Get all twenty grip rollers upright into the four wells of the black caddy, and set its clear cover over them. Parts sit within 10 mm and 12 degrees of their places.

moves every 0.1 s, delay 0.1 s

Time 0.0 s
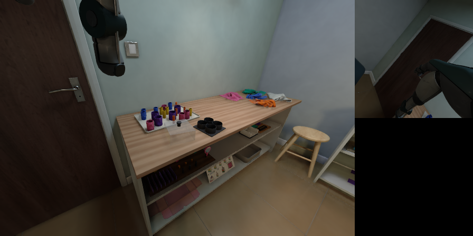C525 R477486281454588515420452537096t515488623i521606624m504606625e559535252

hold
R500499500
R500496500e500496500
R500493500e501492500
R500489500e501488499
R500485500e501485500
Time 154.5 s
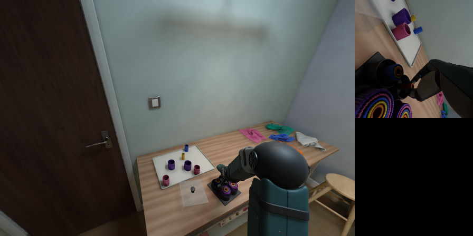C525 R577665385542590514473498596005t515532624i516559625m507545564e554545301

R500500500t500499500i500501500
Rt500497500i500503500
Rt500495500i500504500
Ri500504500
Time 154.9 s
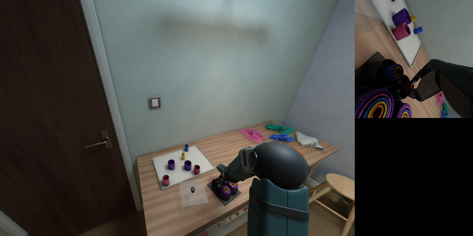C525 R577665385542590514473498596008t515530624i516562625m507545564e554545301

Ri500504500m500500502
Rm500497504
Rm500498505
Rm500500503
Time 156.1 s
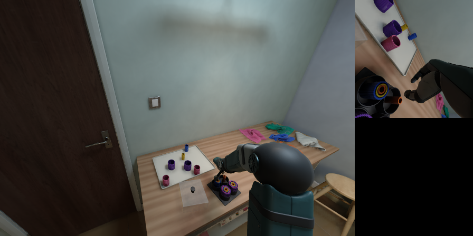C525 R567655394535593514472496596013t515527624i516567625m506543573e550544299

R457499533499500509500
R457499533499501509500m500500501
R457499533499501509500
R457500534498502508500
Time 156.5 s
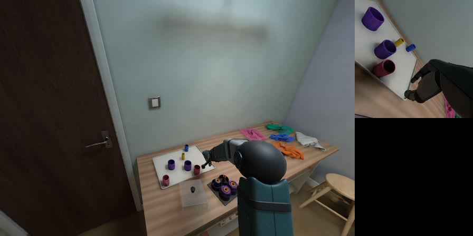C525 R551655406524596512474495596013t515527624i516567625m506543574e546547306

R458500533498502508500
R458500533498503508500
R457499533498503508500
R458500533498503508500
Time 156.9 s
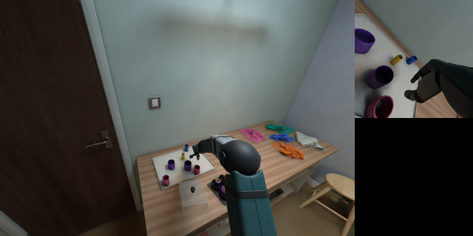C525 R534655420513599507478496597013t515527624i516567625m506543574e541555315

R460500531498504507500
R467500526498503506500
R474500520499503505500
R483500512
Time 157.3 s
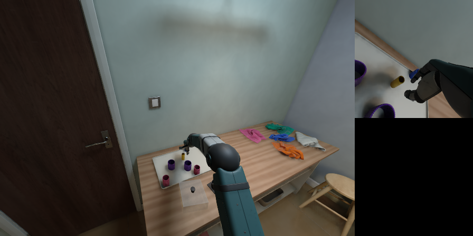C525 R517655433503600503483498598013t515527624i516567625m506543574e535565324

R491500506500501502500
R497499502
hold
hold
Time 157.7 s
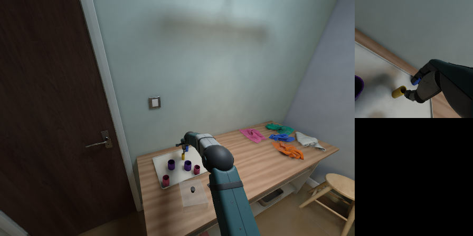C525 R512655437500600502485498599013t515527624i516567625m506543574e533569327

R500500500
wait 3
R500505500t500495500i499505500
R500510500
R499514500
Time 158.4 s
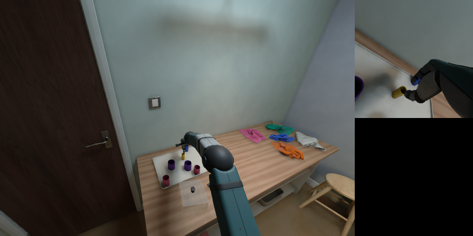C525 R512656437500600502485497599017t515524624i515569626m506543574e533570328

R499515499i500501500
R500517499
R500518500
R500514500
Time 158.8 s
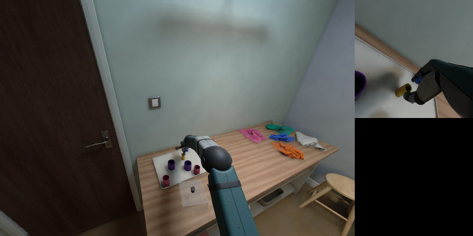C525 R512662437499600503485497599020t515522624i515571626m506543574e533571329

R500509500
hold
R500502500
hold
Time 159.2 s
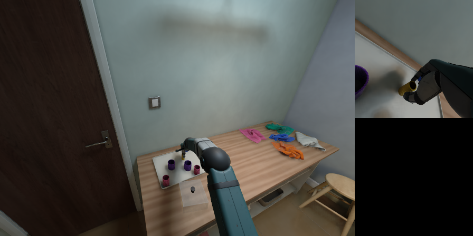C525 R512666437499600502485497599020t515522624i515571626m506543574e532574330

hold
Rt500505500i500494500
hold
Rt500505500i500494500
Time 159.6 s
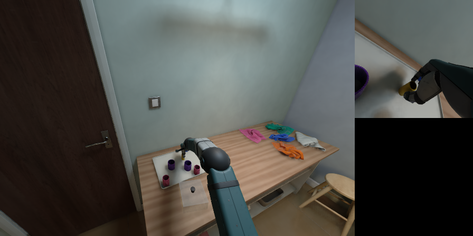C525 R512666437499600503485497599017t515524624i515569626m506543574e532574330

Rt500504500i500494500
Rt500504500i500494500
Rt500502499i500497499
Rt500506498i501494497m500500498
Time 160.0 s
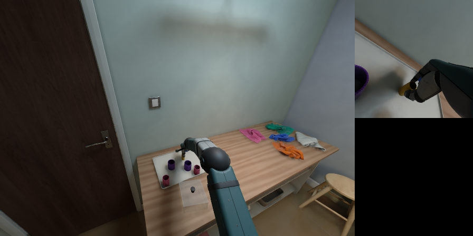C525 R512666437499600503485497599012t515527625i515564626m506543574e532574330

Rt500507498i501494498m500500497
Rt501508498i501493498m500500497
Rm500500497
R500498500m500500497
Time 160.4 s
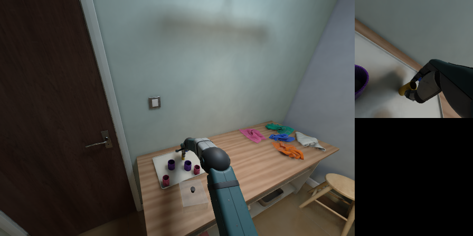C525 R512666437499600502485497599011t515528624i515564625m506543571e532574330

R500492500t500507499m500500497
R500483500
R501469500m500500497
R503458498
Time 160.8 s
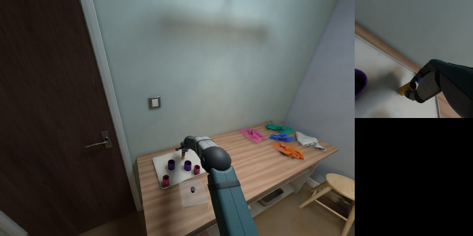C525 R512659437499600503485497599011t515528624i515564625m506544568e533570328

R513459490500501500500
R525468480500503500500m500501498
R535481473500505500500
R540492469499506500500
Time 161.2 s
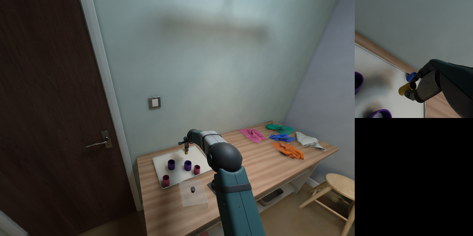C525 R519646431500600503488497599011t515528624i515564625m507544565e535562322

R542498468499507500500
R543500468499507500500
R543500467500507500500
R543500467500507500500
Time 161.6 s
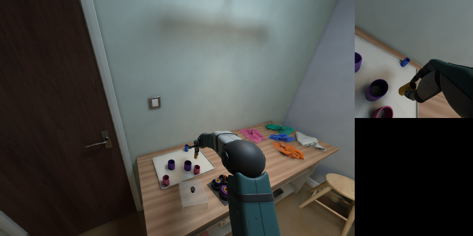C525 R536645417500600503498497600012t515528624i515564625m507545565e542551311

R543500468499508500500
R544500468499508500500
R544500467499509500500
R544500467499509500500
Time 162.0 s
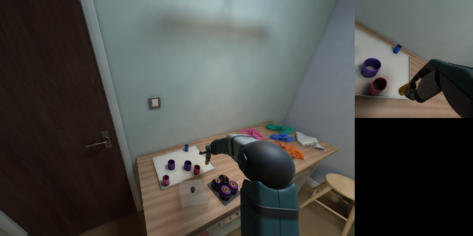C525 R556645401500600503512497599011t515528624i515564625m507545565e548543298

R543500468499509500500
R542500470500509499500
R536500474500508499500
R528500480499506500500
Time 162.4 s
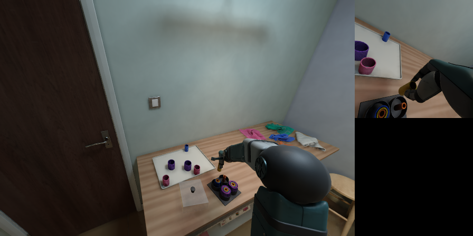C525 R572645389501600503525497597011t515528624i515564625m507545565e552540290

R518500487499504500500
R511500493
R505500497500501500500
hold
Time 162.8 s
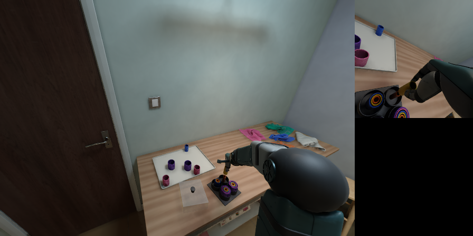C525 R577645385501600502528498596011t515528624i515564625m507545565e552539288

hold
R501500500
hold
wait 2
R500507500499500500500
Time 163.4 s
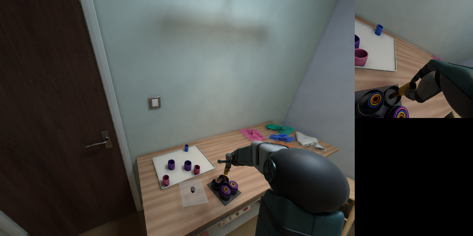C525 R578645385501600502529498596011t515528624i515564625m507545565e553539288

R500514501498500500500
R500517501
R499517501
R499520500500500500500
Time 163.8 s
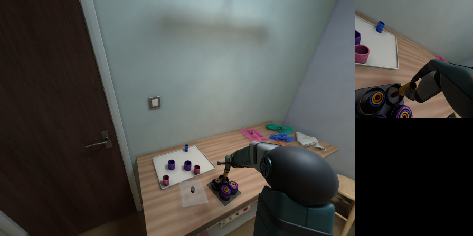C525 R578652385500600501529499596011t515528624i515564625m507545565e554541293

R499525500
R500528500
R500527500
R500520500
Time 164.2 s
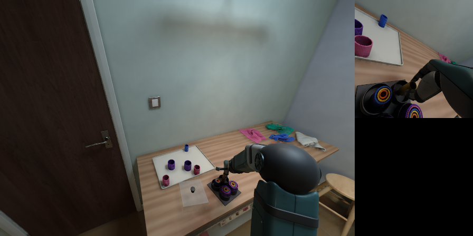C525 R577663385500600500529500596011t515528624i515564625m507545565e556545300

R499512500
R500505500
R500501500
hold
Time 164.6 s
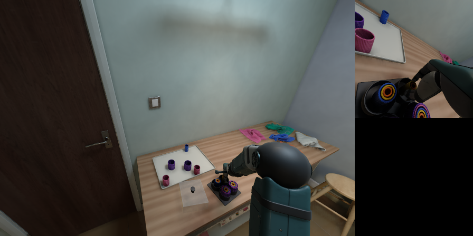C525 R577666385500600501529499596011t515528624i515564625m507545565e557546302

hold
Rt500504499i500497499
Rt501500500i500499500
Rt500498500i500502500
Rt500496500i500504500
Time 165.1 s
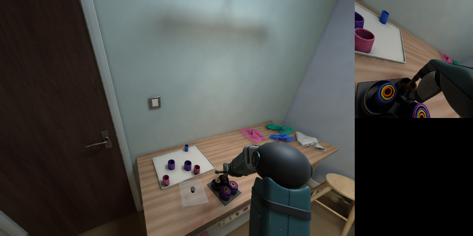C525 R577666385500600501529499596013t515527624i515564625m507545565e556546302

Rt500494500i500507500m500500502
Rt500496500m500501504
Rm500499507
Ri500501500m500499506
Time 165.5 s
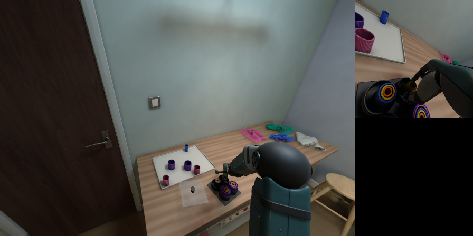C525 R577666385500600501529499596021t515522624i515572625m507545569e556546302

R500496500m500500502
R500488500m500500502
R496480506500498500500
R488474516501496500500
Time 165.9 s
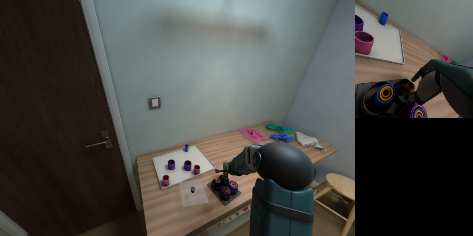C525 R577663385500600501528499596021t515522624i515572625m507544572e556545300

R480477527501494500500m500500502
R473486536502493500500
R469495542502492500500
R467499544502492500500
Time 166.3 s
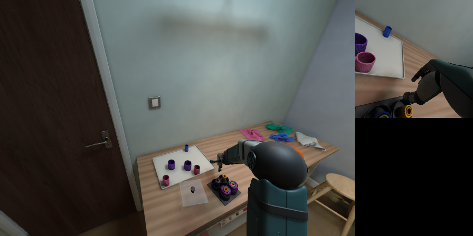C525 R567655400501600503518497598021t515522624i515572625m507544574e552546303

R466500544503493500500
R466500544503493500500
R466500544503493500500
R466500543503494500500
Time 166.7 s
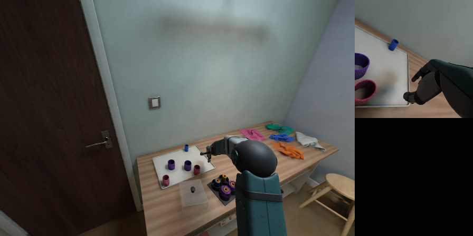C525 R553655419501600506508494600021t515522624i515572625m507544574e548554314

R466500543503494500500
R467500543503494500500
R467500544503495500500
R467500543503495501500
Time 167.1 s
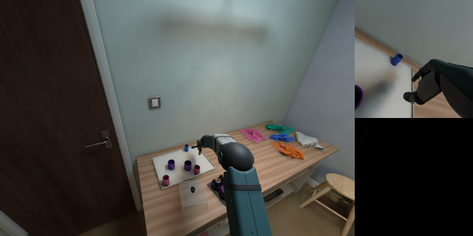C525 R539655438500600509499491600021t515522624i515572625m507544574e543566326

R467500543503496500500
R468500542504496500500
R471501538503496500500
R477501532503497500500
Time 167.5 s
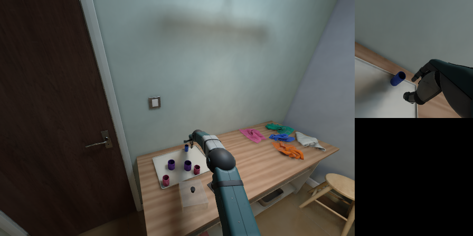C525 R527655454500599512493488599021t515522624i515572625m507544574e539578334

R484500523
R490500512
R495499505501500500500
hold
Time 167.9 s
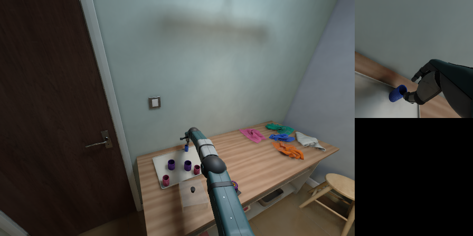C525 R521655462499599514491486599021t515522624i515572625m507544574e536593340

R500500501
hold
R500500500500500500500
hold
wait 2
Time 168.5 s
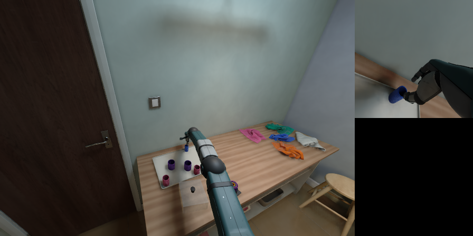C525 R521655463499599514491486599021t515522624i515572625m507544574e536594340

R500505500t500496500i500504500
R500510500
R500515499
R500516499
R500517500
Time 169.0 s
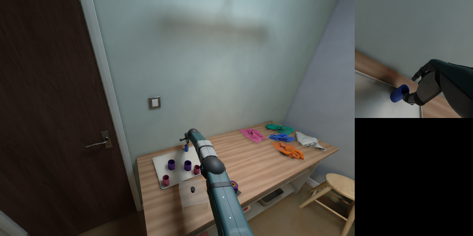C525 R521659462499599514491486599027t515518624i515576625m507544575e536596340

R500517500
R500514500
R500509500
R500504500
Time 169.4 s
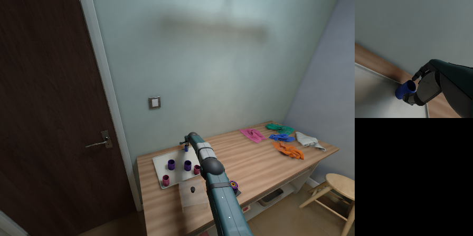C525 R521665462499599514491486599027t515518624i515576625m507544575e536598341

hold
hold
hold
Rt500506500i500495500
hold
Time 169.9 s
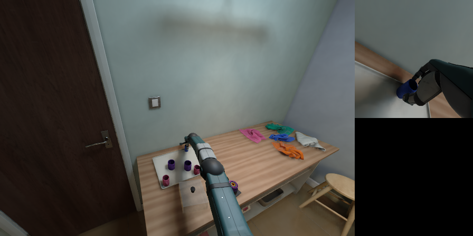C525 R521666462499599514491486599027t515518624i515576625m507544575e536599341

Rt500506500i500495500
Rt500505500i500494500
Rt500499500i500499500
Rt500503499i500496499m500500499
